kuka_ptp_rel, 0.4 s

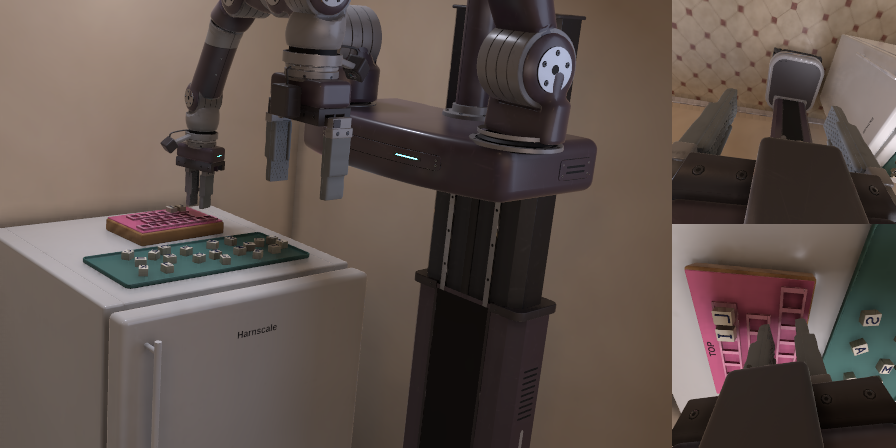R joints 94 65 17 69 0 27 67, 23 -659 72, 0 -2 -100, -33 94 -1, 25. L joints -9 19 5 120 0 35 9, 391 134 321, 0 0 -100, 0 -100 0, 94. Torso joints 892. Base. Camera 1075 960 554, -65 -72 -26, -76 65 8

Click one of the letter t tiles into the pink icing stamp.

R: PTP_REL {A1 6.49, A2 -11.34, A3 10.11, A4 16.97, A5 0.22, A6 -15.64, A7 -26.87}
L: PTP_REL {A1 -0.10, A2 0.02, A3 -0.01, A4 -0.03, A5 -0.04, A6 0.03, A7 0.14}
